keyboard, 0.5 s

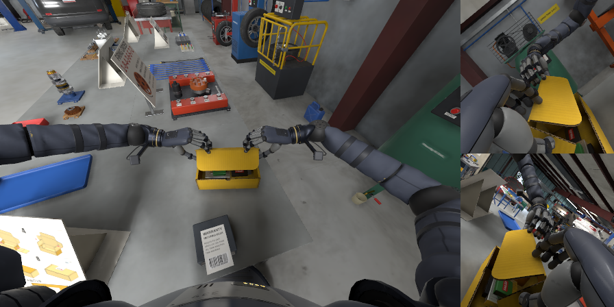R 86 422 374, -62 79 0, -79 -62 0, 55, tips 15 10 124, 22 79 125, 3 82 125, -12 75 122, -27 77 109. L -106 423 367, 61 79 3, -79 62 -4, 54, tips 15 -13 125, 22 -79 125, 3 -85 125, -13 -77 122, -27 -79 109. Base. Head 0 49. Camera 1408, 0 75 66, 100 0 0

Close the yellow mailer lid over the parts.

R> d3 f19 s20 q4 l11 x16 thumb 0 -3 0 index 1 1 0 L> a2 f20 s19 e4 j10 x13 thumb 0 1 0 index 0 -1 0
